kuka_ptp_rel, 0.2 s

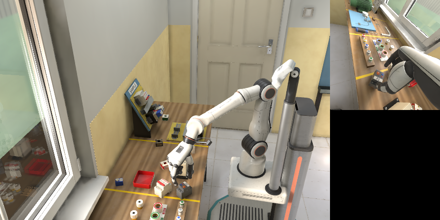R joints -31 -9 124 21 40 -47, 420 336 105, -11 11 -99, 65 76 1, 45, tips 22 21 177, 21 112 178, 9 62 105, -14 57 94, -31 56 84. Torso joints 329. Camera 184 1550 1215, 22 -84 -49, -97 -24 -3

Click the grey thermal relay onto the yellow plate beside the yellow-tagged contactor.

PTP_REL {A1 -0.06, A2 0.14, A3 -0.21, A4 -0.56, A5 0.29, A6 0.32}
